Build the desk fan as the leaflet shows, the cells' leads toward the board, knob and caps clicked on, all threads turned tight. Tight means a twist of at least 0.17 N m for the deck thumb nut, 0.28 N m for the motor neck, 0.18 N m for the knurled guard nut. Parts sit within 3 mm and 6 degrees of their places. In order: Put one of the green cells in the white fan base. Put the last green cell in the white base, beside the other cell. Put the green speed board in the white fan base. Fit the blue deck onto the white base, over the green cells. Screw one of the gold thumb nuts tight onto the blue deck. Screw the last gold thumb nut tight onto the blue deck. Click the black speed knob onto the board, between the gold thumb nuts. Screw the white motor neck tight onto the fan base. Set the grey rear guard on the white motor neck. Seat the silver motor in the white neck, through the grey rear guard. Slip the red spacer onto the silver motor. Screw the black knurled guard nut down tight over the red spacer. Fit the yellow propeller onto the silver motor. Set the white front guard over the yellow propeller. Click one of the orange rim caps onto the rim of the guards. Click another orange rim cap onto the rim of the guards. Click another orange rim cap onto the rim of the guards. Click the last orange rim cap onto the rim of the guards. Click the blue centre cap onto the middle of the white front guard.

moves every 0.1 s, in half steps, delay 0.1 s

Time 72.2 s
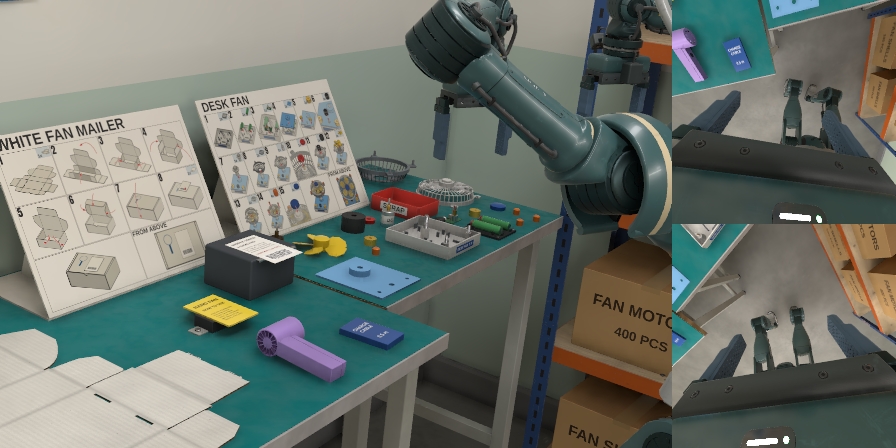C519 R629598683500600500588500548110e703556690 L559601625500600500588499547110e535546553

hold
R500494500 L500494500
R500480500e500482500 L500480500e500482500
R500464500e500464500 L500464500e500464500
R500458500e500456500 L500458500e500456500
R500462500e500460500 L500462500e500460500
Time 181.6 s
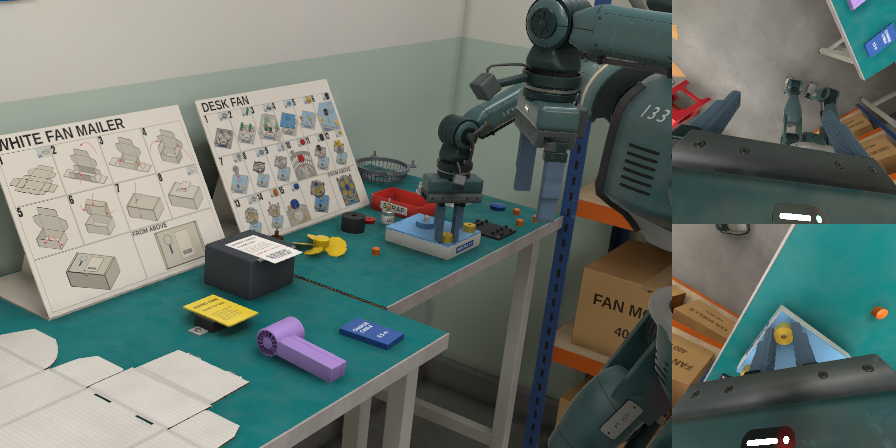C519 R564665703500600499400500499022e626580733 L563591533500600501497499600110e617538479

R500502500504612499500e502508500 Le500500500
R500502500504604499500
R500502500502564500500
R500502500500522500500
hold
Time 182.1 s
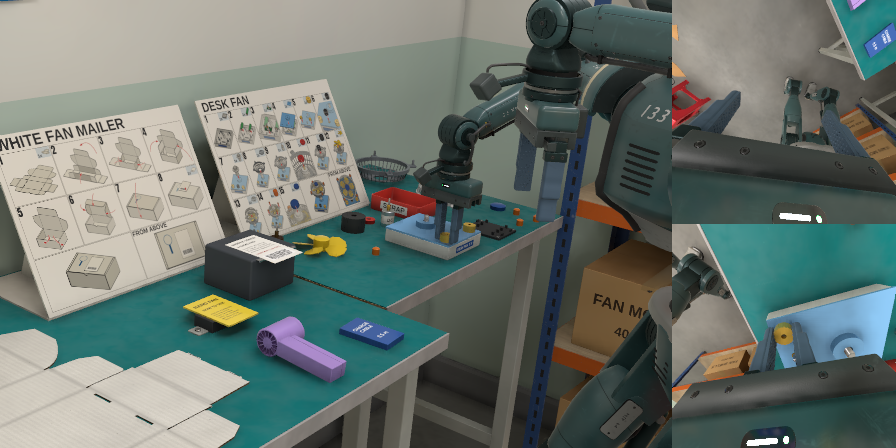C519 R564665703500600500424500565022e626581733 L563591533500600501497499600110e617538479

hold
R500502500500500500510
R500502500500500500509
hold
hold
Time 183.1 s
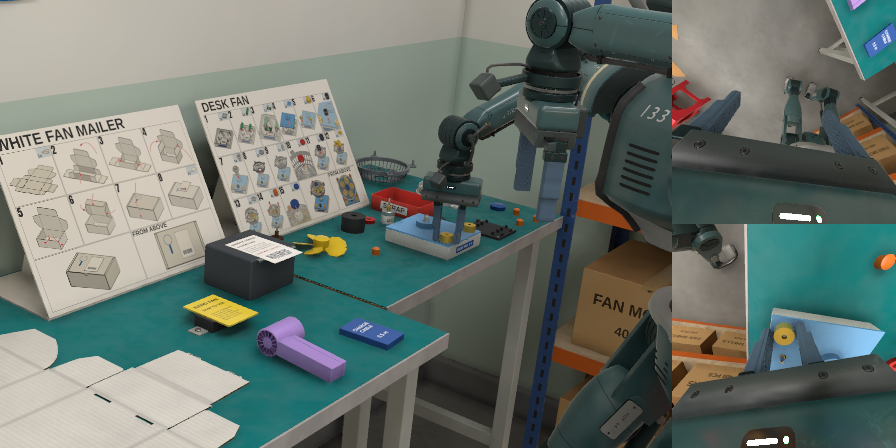C519 R565665703500600500401500515031e626580733 L563591533500600501497499600110e617538479

R500500500500388498500
R500502500498388498500
R500500500498388500500
R500500500500390500500
R500500500500388500500
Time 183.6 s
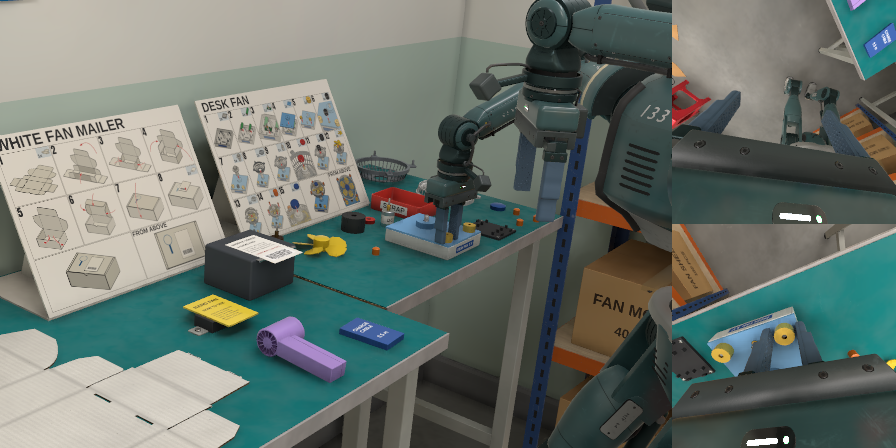C519 R565665703500600500438500421031e626580733 L563591533500600501497499600110e617538479

R500500500498388498500
R498500500498388498500
R498500500500388500500
R500500500500388500500
R502500500500390498500
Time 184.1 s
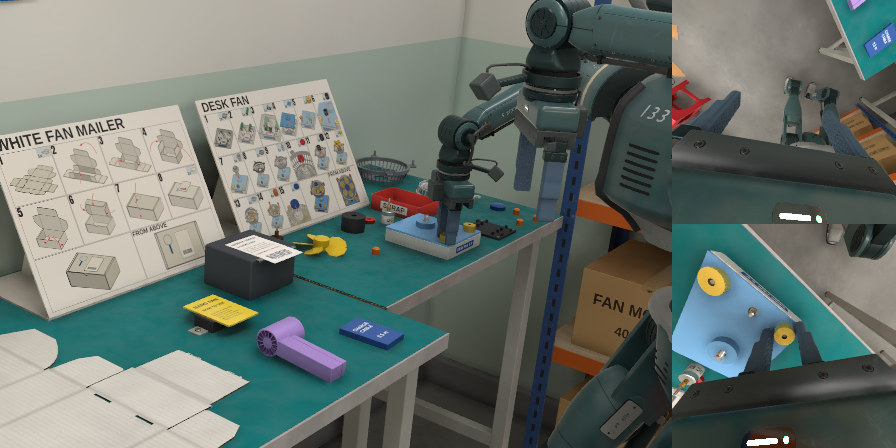C519 R564665703500600500548500412031e626580733 L563591533500600501497499600110e617538479

R500500500498390498500
R500500500498388498500
R500500500500388500500
R500500500500388500500
R500500500498388498500
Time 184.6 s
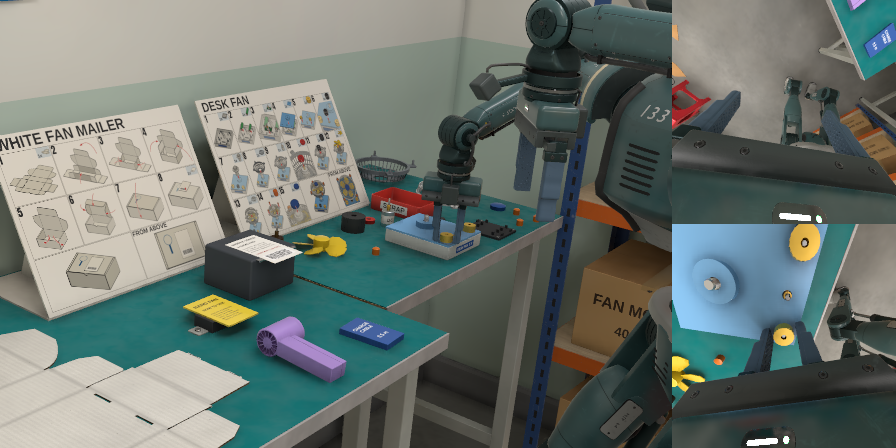C519 R565665703500600501599500488031e626580733 L563591533500600501497499600110e617538479

R500500500498388498500e502506500 Le500500500
R500500500500390500500
R498498500500390500500
R502500500500388498500
R500500500500388498500
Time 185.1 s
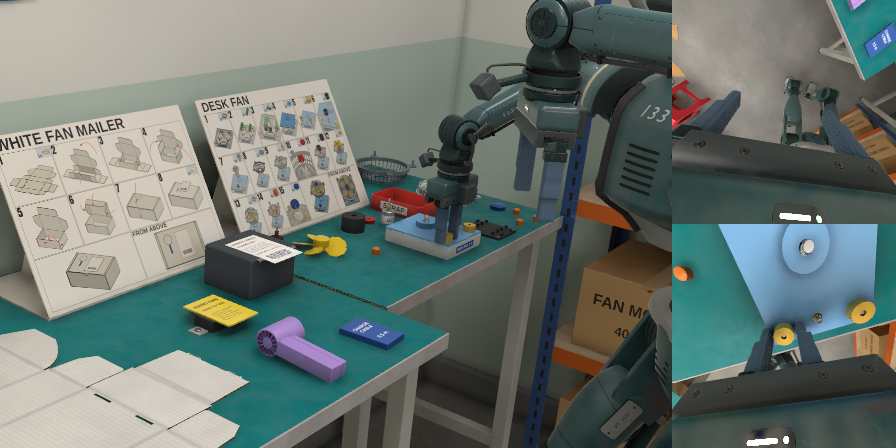C519 R564665703500600500559500581031e626580733 L563591533500600501497499600110e617538479

R500500500500388498500
R500500500500412498469
R500502500500458500500
hold
hold
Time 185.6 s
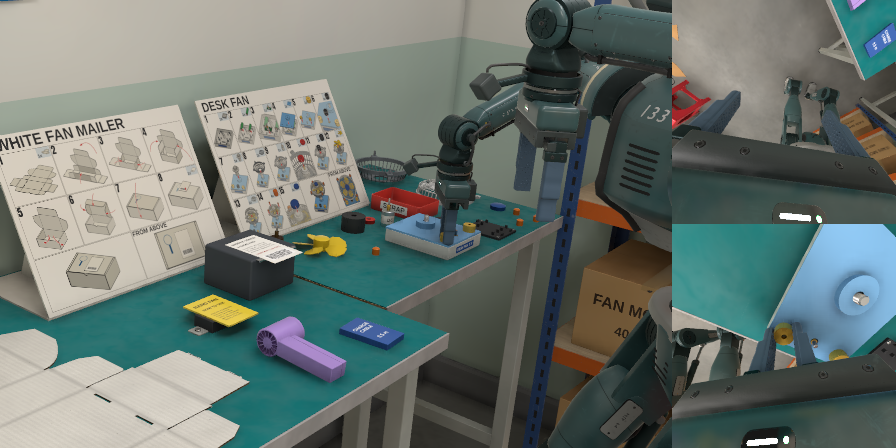C519 R564665703500600501492499600023e626580733 L563591533500600501497499600110e617538479

R500500500500526500500
R500500500500570500500
R500500500500600502500
R500500500500608502500
R500500500500610502500
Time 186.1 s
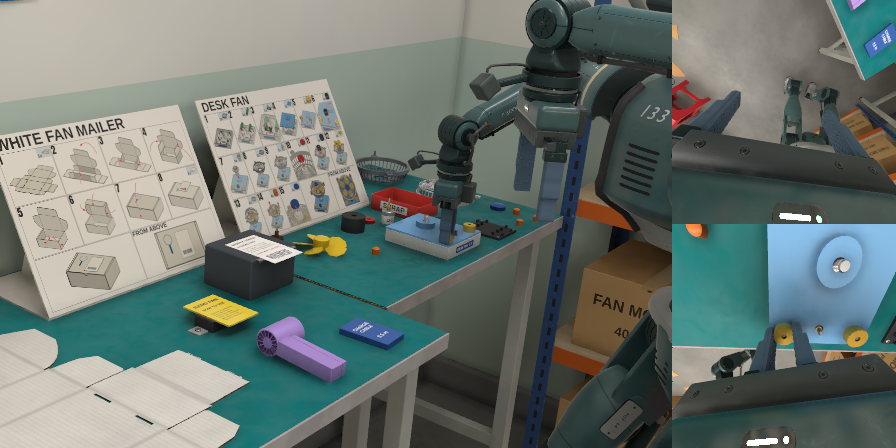C519 R564665703501600500545500589022e626580733 L563591533500600501497499600110e617538479

R500500500502610502500
R500500500502610502500
R500500500502610502500
R500500502502610502500
R500502502502610502500
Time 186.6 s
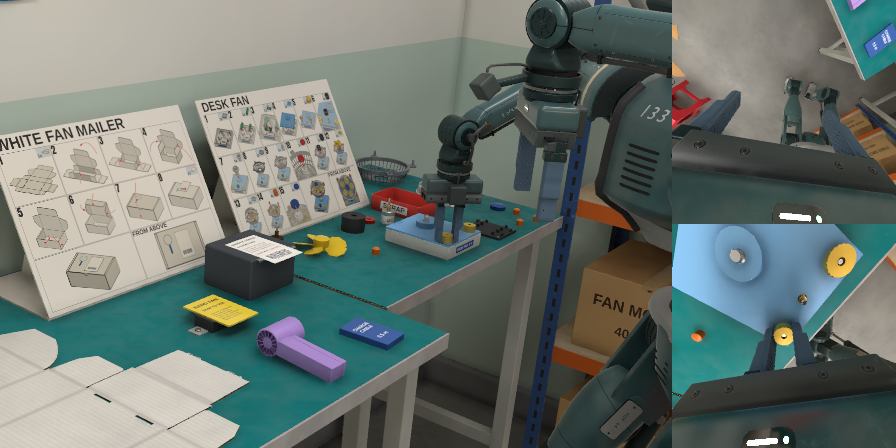C519 R564665702500600500600500506022e626580733 L563591533500600501497499600110e617538479

R500502500502610502500
R500502500502610502500
R500502500502610500500
R500502502502610500500
R500502502502610500500
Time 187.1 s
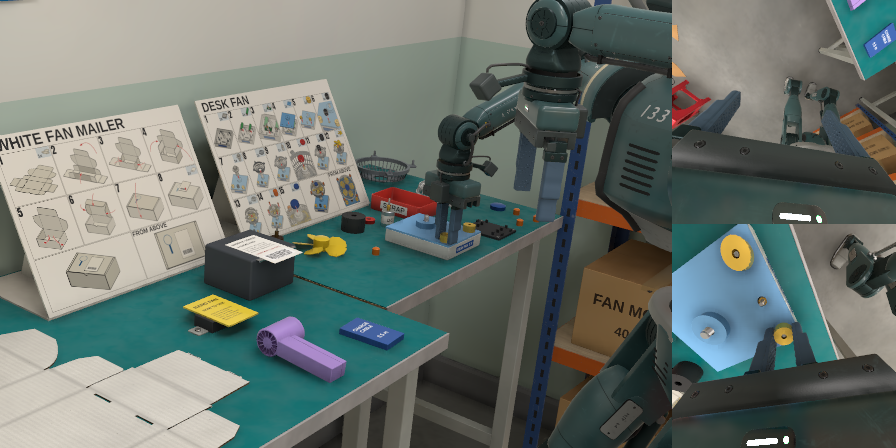C519 R564665702500600499556499417022e626580733 L563591533500600501497499600110e617538479

R500502502504610499500
R500502500504610499500
R500502500502610502500
R500502500502610502500e502508500 Le500500500
R500502500502610500500
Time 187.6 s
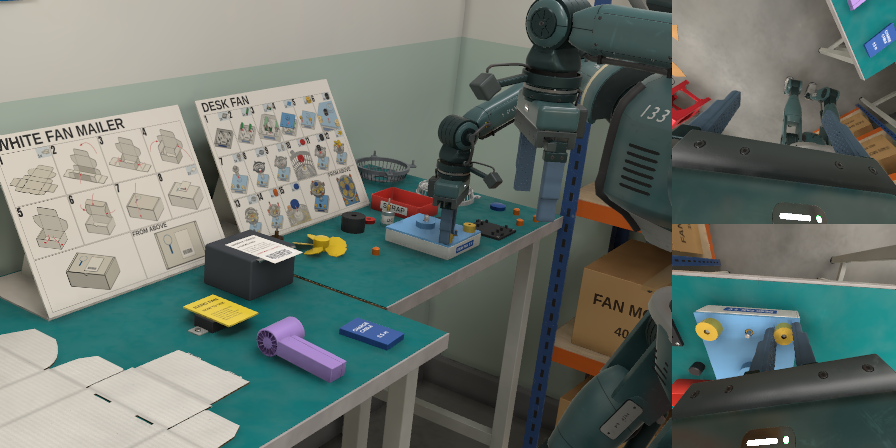C519 R564665703500600499457499410022e626580733 L563591533500600501497499600110e617538479

R500502500502610500500
R500502500504610499500
R500502500504594499500
R500504500502562500500
R500504500502540500500
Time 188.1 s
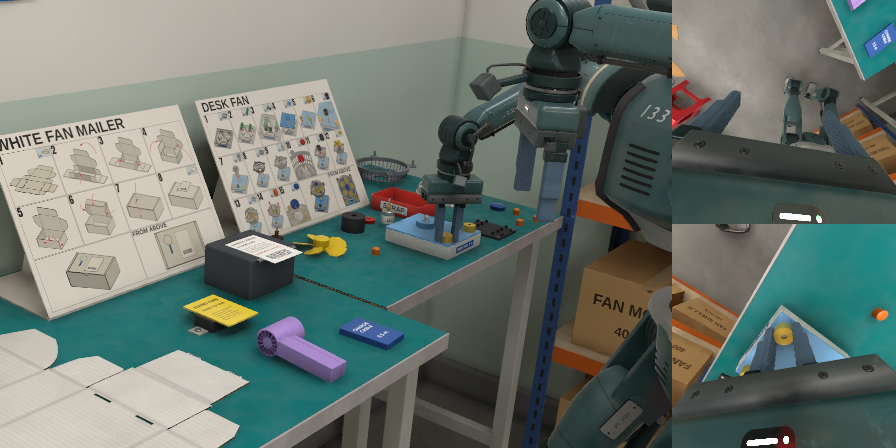C519 R564665703500600500402500482022e626581733 L563591533500600501497499600110e617538479

R500504500502532500500
R500504500502532500500
R500504500500532500500
R500504500500524500500
R500504500500512500500
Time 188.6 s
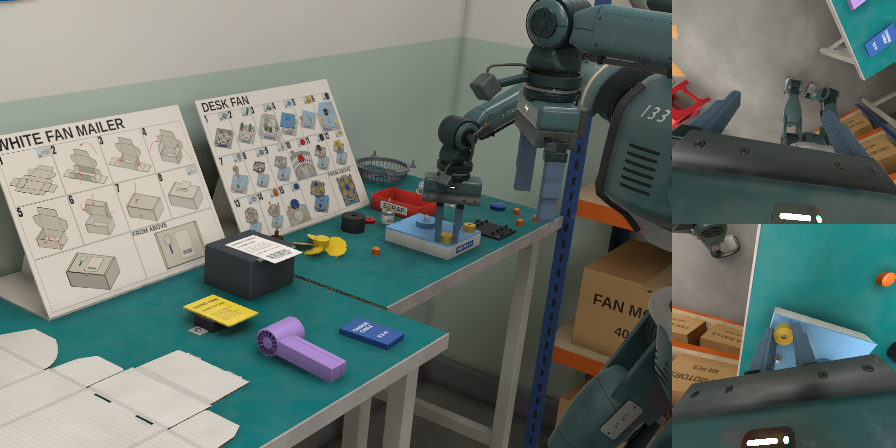C519 R564665703500600500401500513022e626581733 L563591533500600501497499600110e617538479

hold
hold
R500504500502512500500
R500504500502524500500
R500504500500518500500
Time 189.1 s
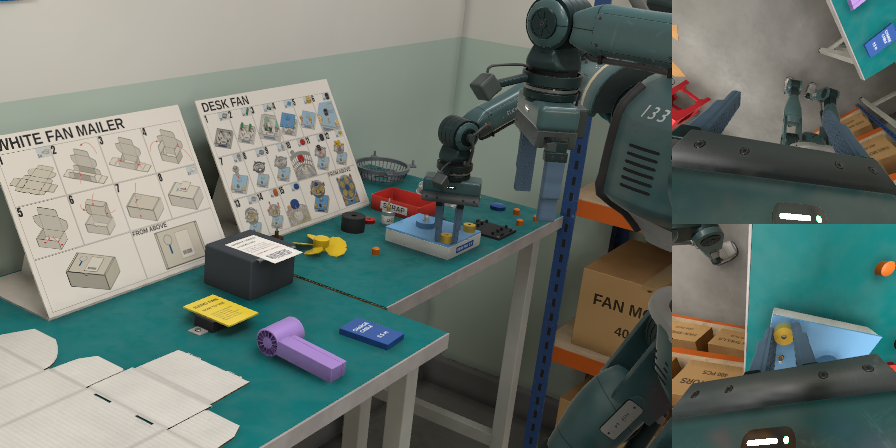C519 R564665703500600500403500523022e626581733 L563591533500600501497499600110e617538479

hold
hold
R500504500500510500500
R500504500500516500500
R500504500500512500500
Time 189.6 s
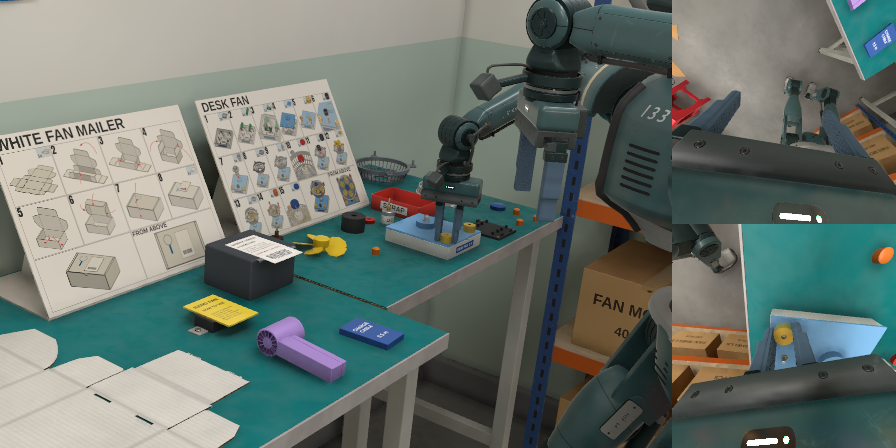C519 R564665703500600500405500532022e626581733 L563591533500600501497499600110e617538479

hold
hold
R500500500
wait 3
R500500500500500500510
R500500500500500500509
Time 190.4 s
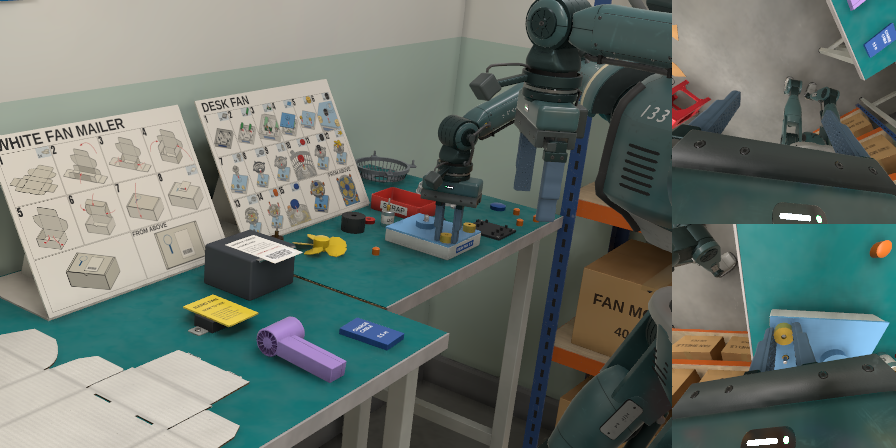C519 R564665703500600500407500536022e626581733 L563591533500600501497499600110e617538479

hold
hold
hold
R500486500
R500468502500498500506
R499450523500480500500
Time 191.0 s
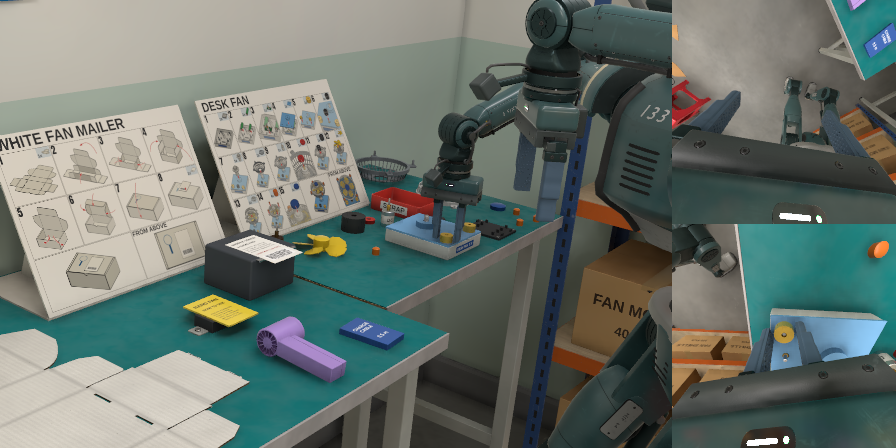C519 R564663703500600500406500535031e627580733 L563591533500600500497499600110e617538479

R499442549500454500500
R500456582500436500500
R502476608500424498500
R504504620500416498500
R507528623500412498500
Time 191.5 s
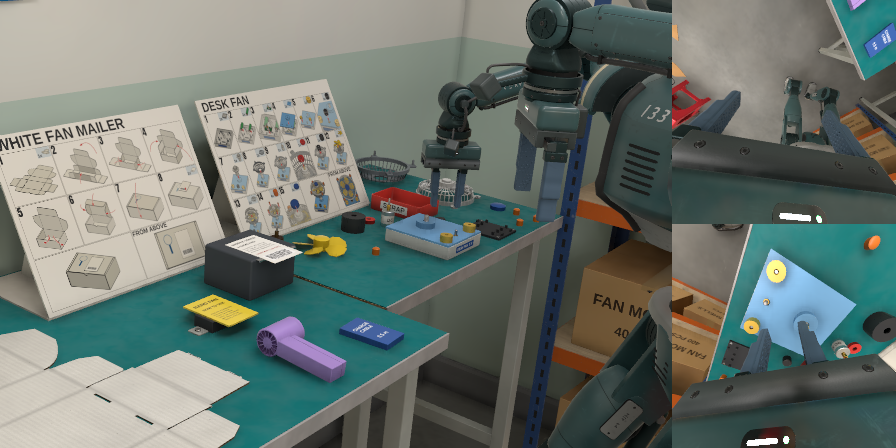C519 R564653723500600500401500483037e634574733 L563591533500600501497499600110e617538479

R511544612500420500500
R512550598500432500500
R511544575500450500500
R507532552500468500500
R504520528502482500500
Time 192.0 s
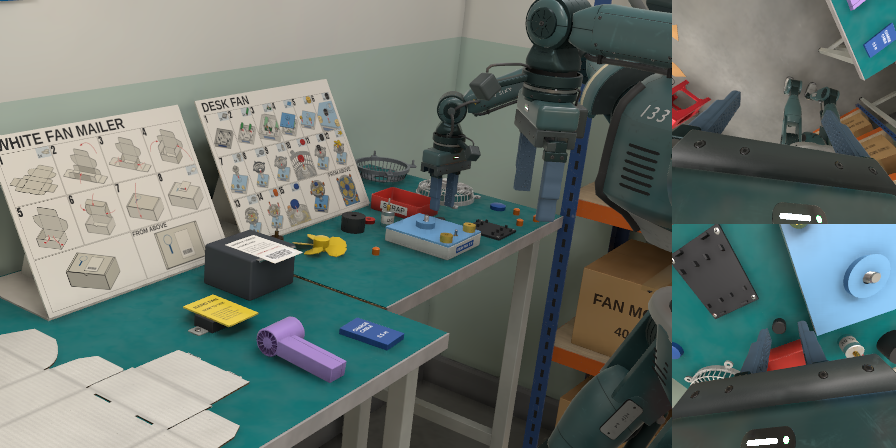C519 R567664749501600499429500430037e632575733 L563591533500600501497499600110e617538479

hold
hold
hold
hold
R500516500e490496500 Le498490498
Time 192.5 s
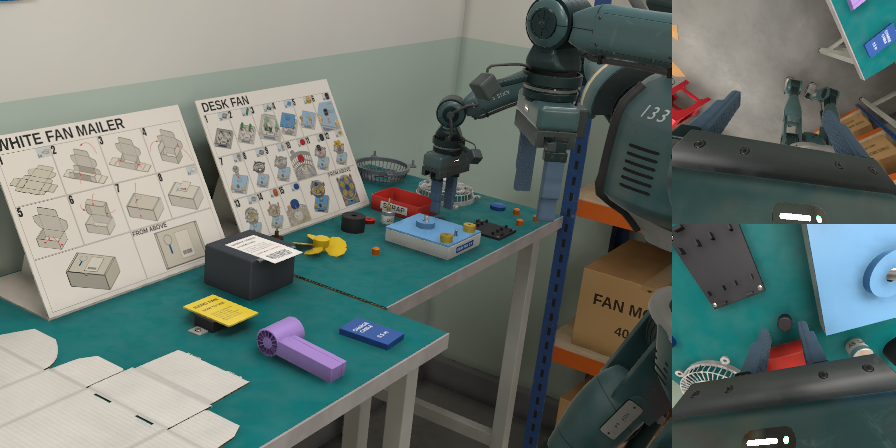C519 R567665751501600500433501426037e631576733 L563591533500600501497499600110e617538479

R500530500
R498534500498500502500
R500528500
R500514498
hold
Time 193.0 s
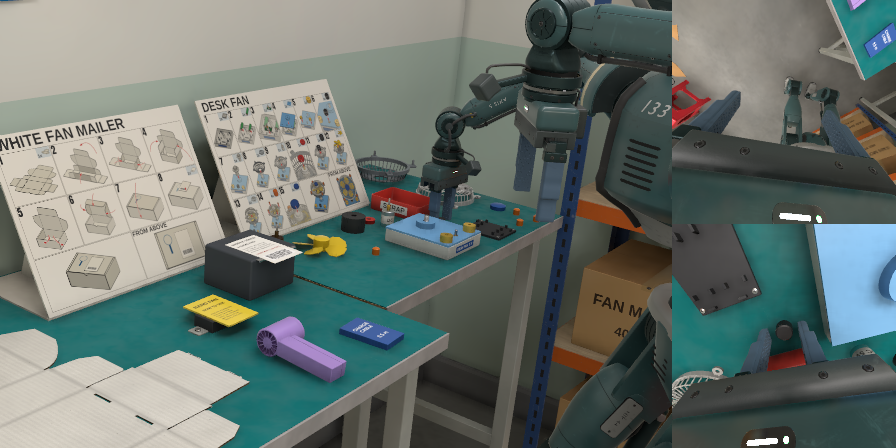C519 R567672751500600500433500426037e628577733 L563591533500600500497500600110e617537479

hold
R500500502500500500463
hold
hold
hold
hold
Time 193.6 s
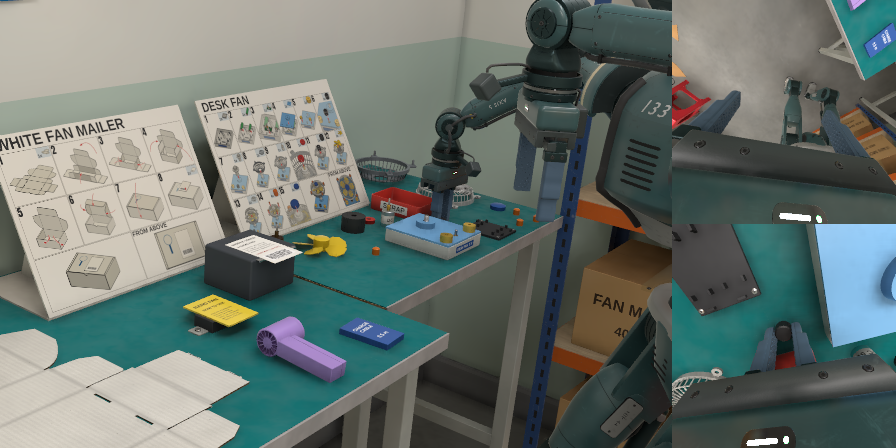C519 R567672751500600500433500426021e628577733 L563591533500600501497499600110e617537479

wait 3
R500492500
R501482496
R502458479
R501440459500502500500
R506440433500504500500
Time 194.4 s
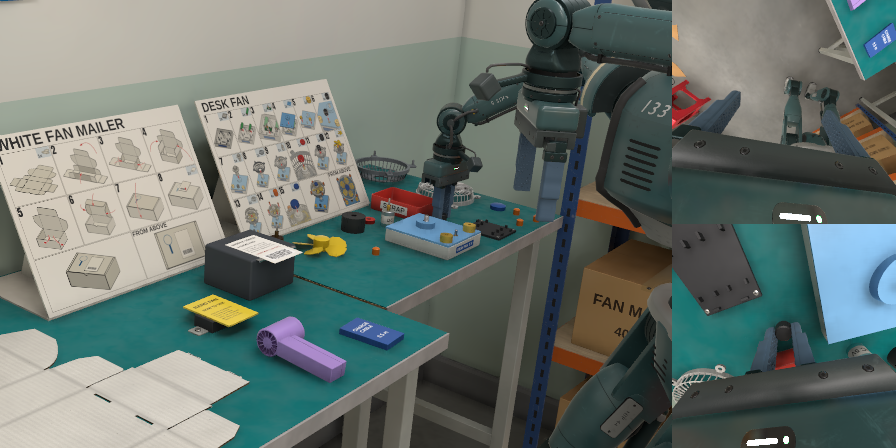C519 R567668749500600500433500426020e631575733 L563591533500600500497500600110e617537479

R506452408500506500500
R510470395500506500500
R513490395498506498500
R512506405498506498500
R509512420498506500500e494512501
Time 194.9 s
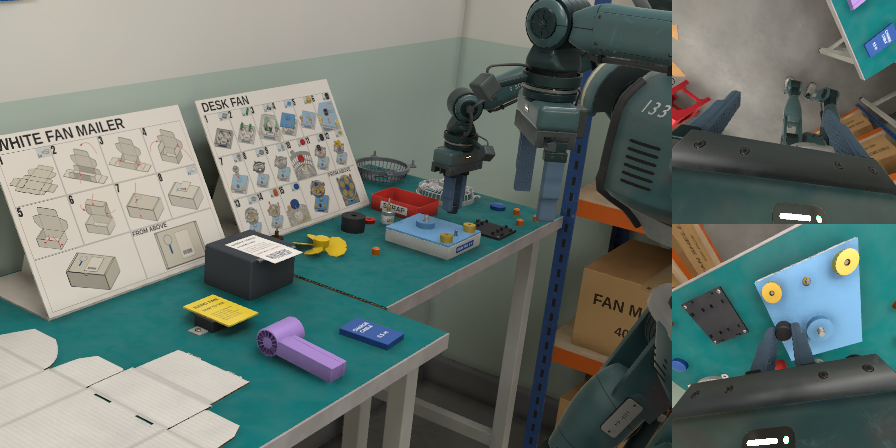C519 R569657725500600500429500430020e637568732 L563591533500600500497500600110e617537479

R505514441
R503512460
R503506479
hold
R500500500
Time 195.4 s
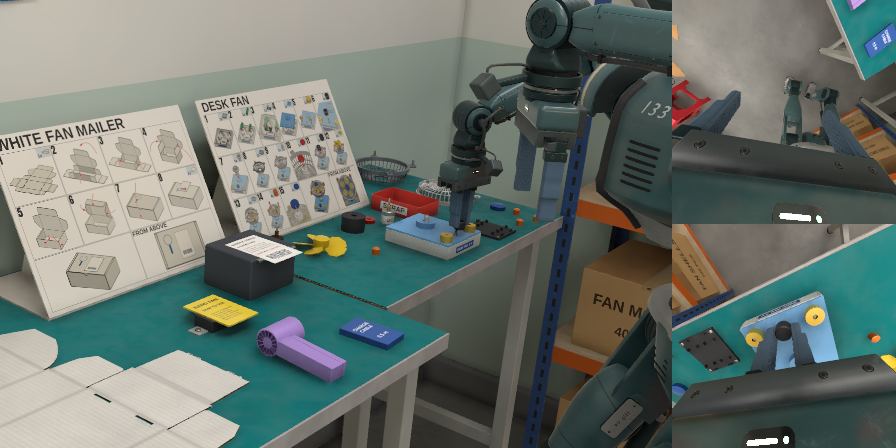C519 R571660711499600500427499432020e635570733 L563591533500600501497499600110e617537479

hold
hold
R497500505
R495502507
R493504508
R495504505
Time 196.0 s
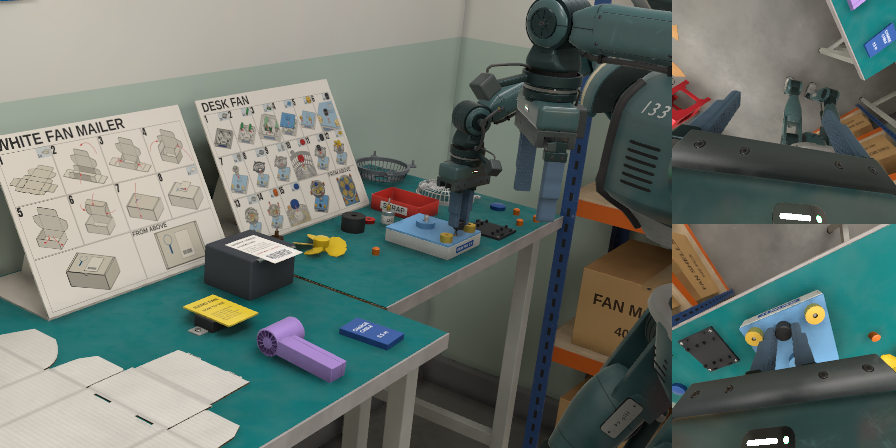C519 R571660712499600499427499432020e635571733 L563591533500600501497499600110e617537479

R497506503502500500500
R498508502
R500508500
R500510500
R500510500
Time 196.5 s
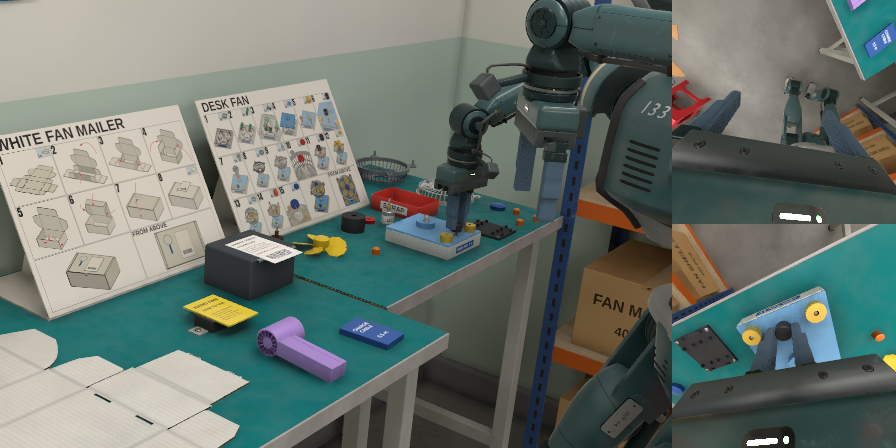C519 R570662713500600500427500432020e634572733 L563591533500600501497499600110e617537479

R500510500
R500508500
R500506500
R500500500
hold
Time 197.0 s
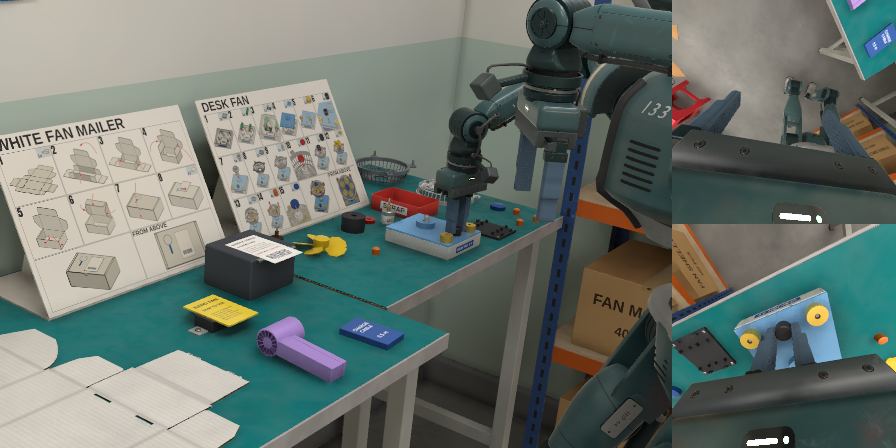C519 R570663712500600500427500432020e633572733 L563591533500600501497499600110e617537479

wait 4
R500502500
R500506500
R500512500
R500516500
hold
hold
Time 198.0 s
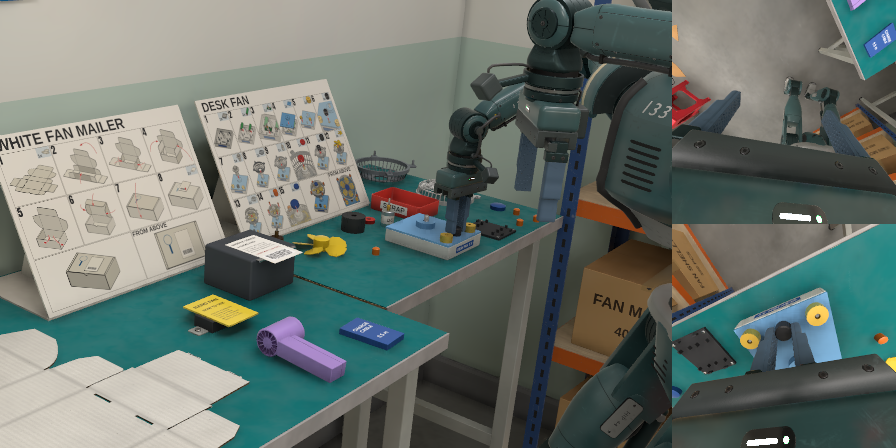C519 R570664713499600501427500432020e633572733 L564591532500600501497499600110e617537479

R498502500
R500502500
R500502500500500500510
hold
hold
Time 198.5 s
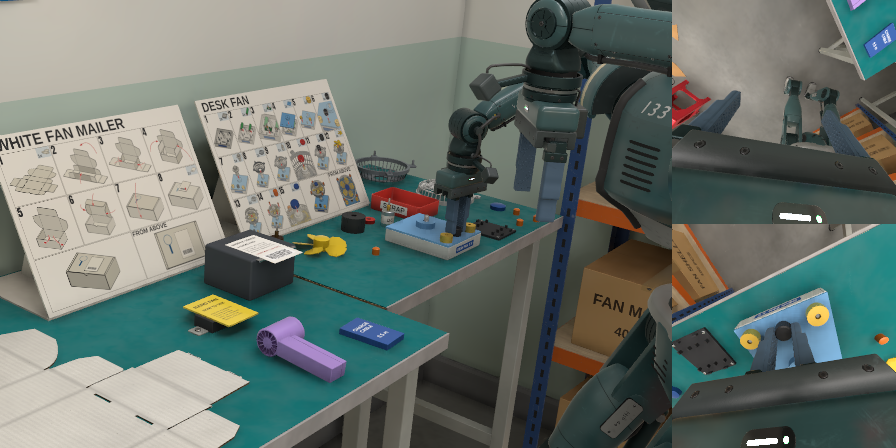C519 R570664713500600500427500432022e633572733 L563591533500600501497499600110e617537479

hold
R500496500
R500484500
R499468504500500500518
R495452526500506500500
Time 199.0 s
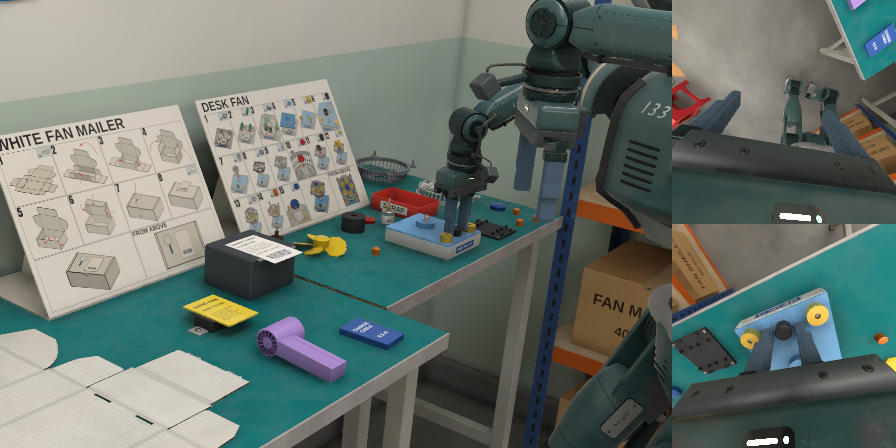C519 R570662713500600500427500432030e633572733 L563591533500600501497499600110e617537479

R491448551500514500500
R485464587500516500500
R482488611498516500500
R481506615500516500500
R484516602500514500500
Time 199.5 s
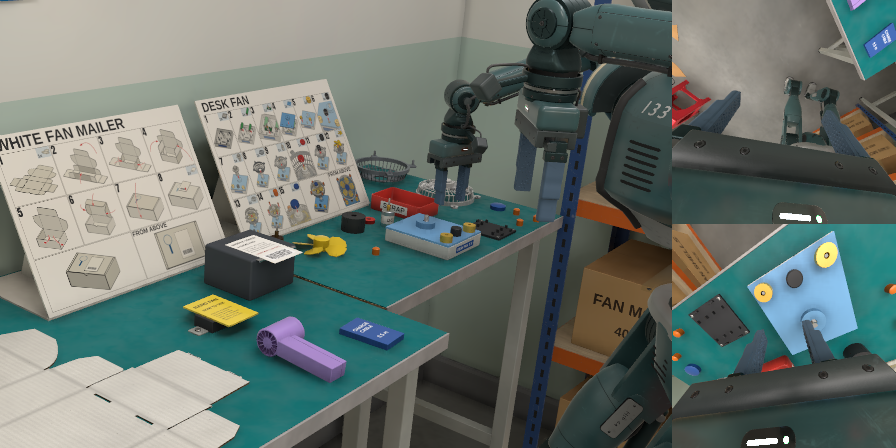C519 R567653730499600500420499440048e637569732 L563591533500600501497499600110e617537479

R488518574500510500500
R492514549
R497508525
hold
R500500500
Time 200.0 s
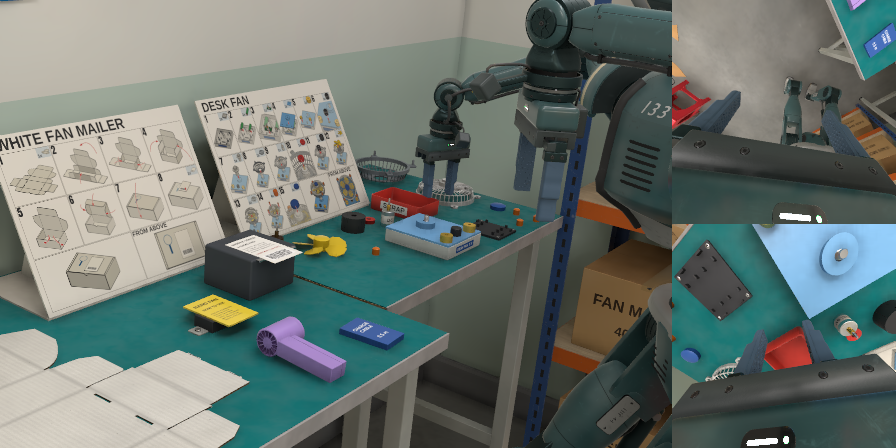C519 R564656749500600499416499446048e632573733 L563591533500600501497499600110e617537479

hold
hold
B499497502
B498492505
B497486509
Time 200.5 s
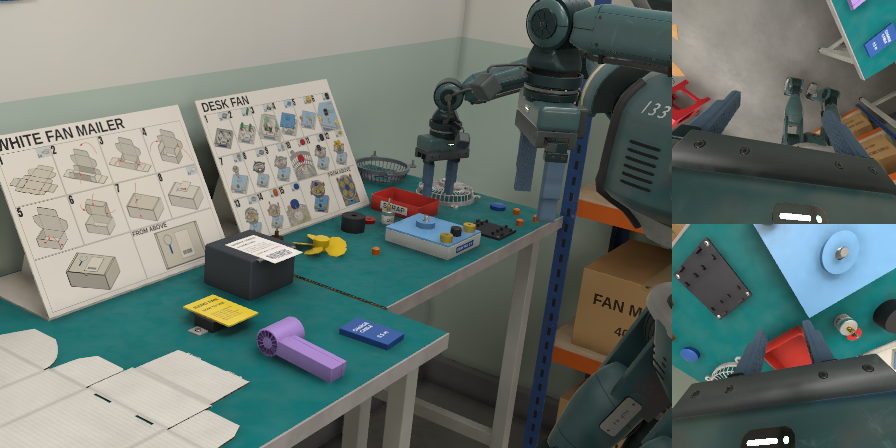C519 R563656749500600500416500446048e632573733 L564591533500600501497499600110e617537480

B496481513
B495477517
B494473520
B493469522
B493467523
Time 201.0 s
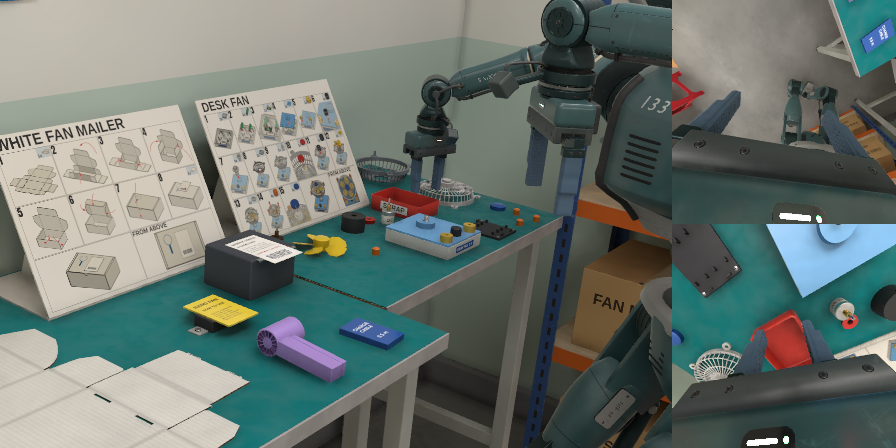C519 R557656756500600500419500441048e627573744 L570591541500600501491499600110e626537489

B493465524
B493464525
B493464525
B493466524
B493468522
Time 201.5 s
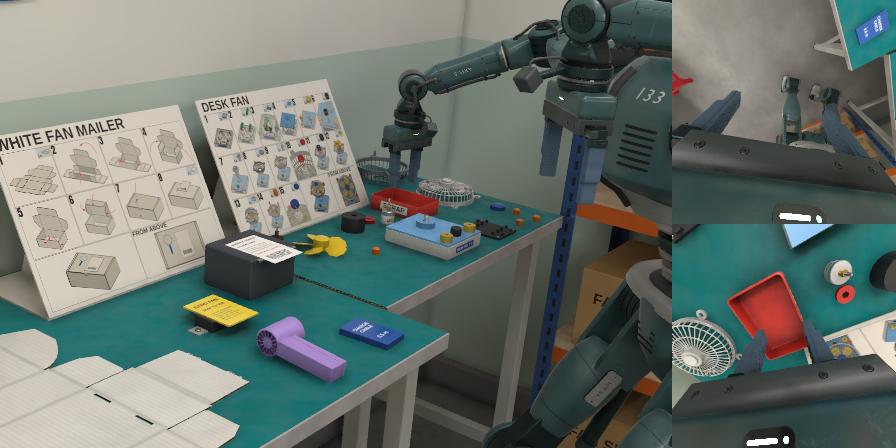C519 R545656767500600500425499434048e616573761 L579591554500600500481499598110e639537508

B493470521
B494473519
B495478516
B497483512
B498488508
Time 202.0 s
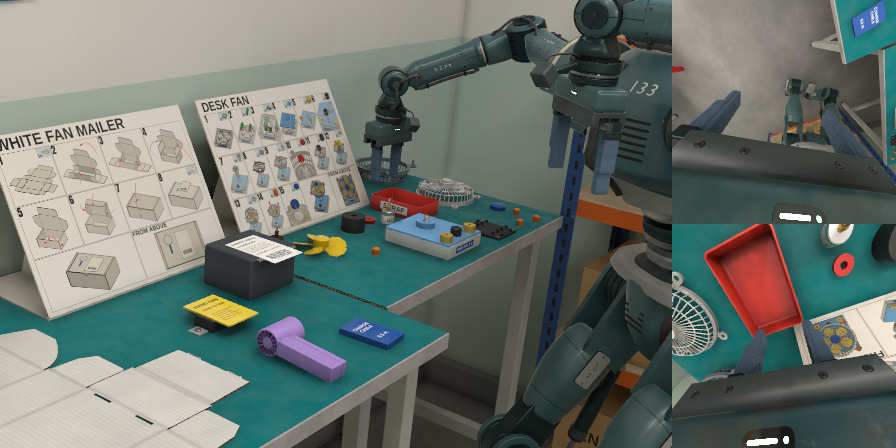C519 R536656774500600499430499429048e606573774 L584591564500600500474500597110e648537523

B498493505
hold
hold
hold
hold
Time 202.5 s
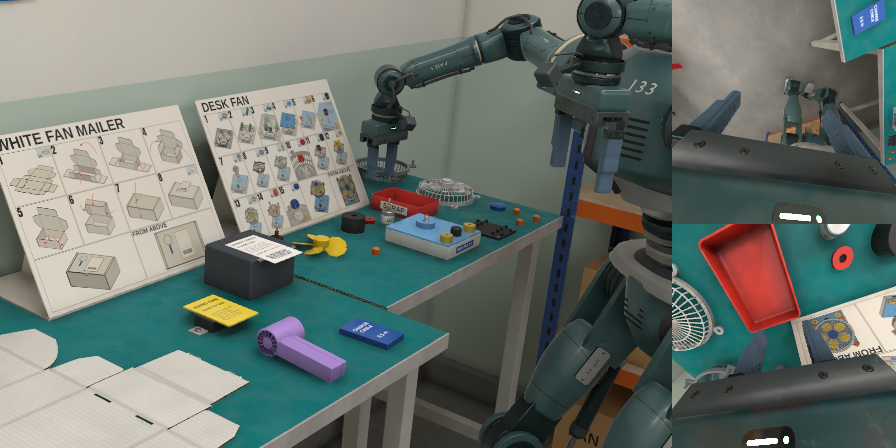C519 R534656775500600500431499428048e604573777 L585591566500600500473499596110e650537527

hold
hold
hold
R501494522499484504500
R498488548500466510500
R492486567501448514500
